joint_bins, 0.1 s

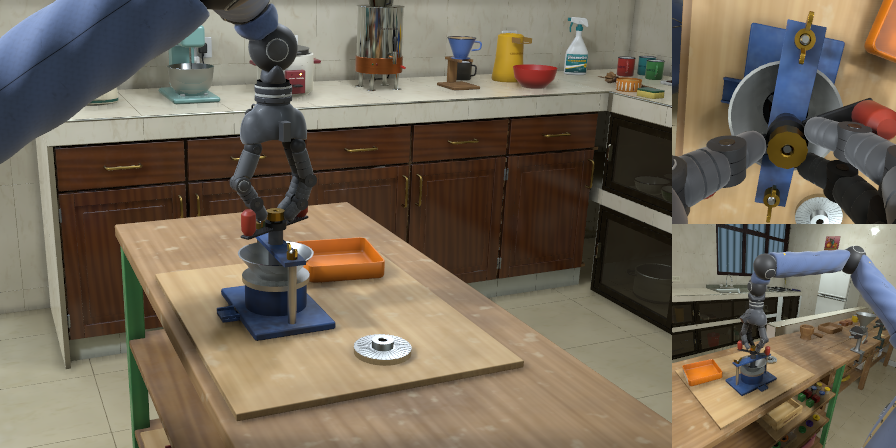R joints 128 23 -111 105 -76 32 165, 713 -44 199, 0 0 -100, 100 8 0, 26, tips 0 -25 176, 15 24 177, -15 21 178. Torso joints 549. Base. Camera 207 -1338 616, 41 86 -30, 90 -43 2

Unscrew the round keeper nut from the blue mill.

130 127 125 129 131 128 95 23 128 131 127 128 126 127 128 126 127 129 128 128 128
